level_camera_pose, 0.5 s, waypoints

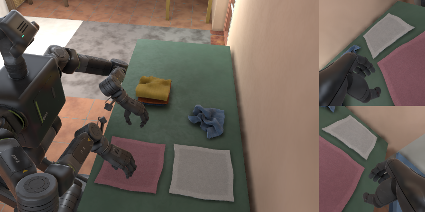R -124 926 632, 0 100 0, 99 0 -15, 37, tips 15 21 125, 21 73 125, 4 73 125, -13 74 122, -28 76 110. L -88 926 872, 0 100 0, -99 0 14, 38, tips 15 -20 124, 21 -73 125, 4 -74 125, -12 -74 122, -27 -76 109. Base. Camera 1878, 1 68 73, 100 -2 0
R469732408500600500599500485037t500500500i500500500m500500500r500500500l500500500 L478731468500600500401500514038t500500500i500500500m500500500r500500500l500500500 B500500500

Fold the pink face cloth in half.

R469763409500600500599500484040t500498500i500501500m500501500r500501500l500501500 L479763469500600500401500517040t500501500i500499500m500499500l500499500
